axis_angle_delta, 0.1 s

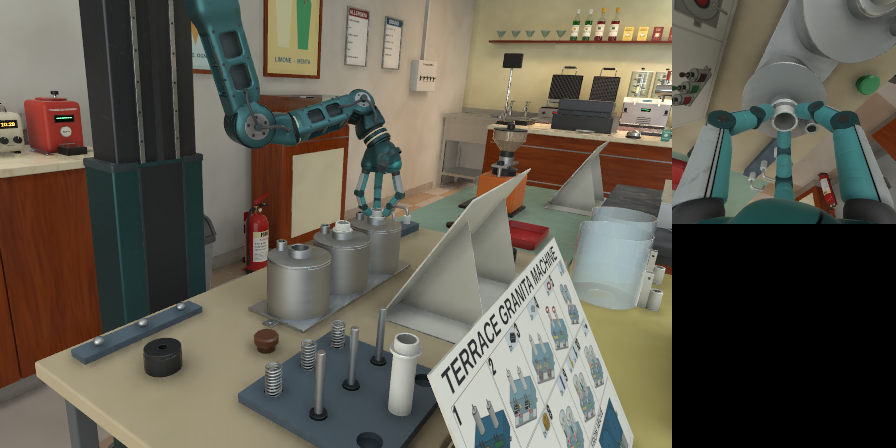R 307 319 951, 0 0 -100, -100 -3 0, 30, tips 0 -23 152, 21 12 153, -20 12 153. Base. Camera 834 -655 1246, -53 80 -29, 82 56 5

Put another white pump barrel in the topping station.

position: 0.0 0.0 1.2; gripper: 3.3; thumb: 0.0 -0.2 0.0; index: 0.2 0.1 0.0; middle: -0.2 0.1 0.0
base: 0.0 0.0 0.0
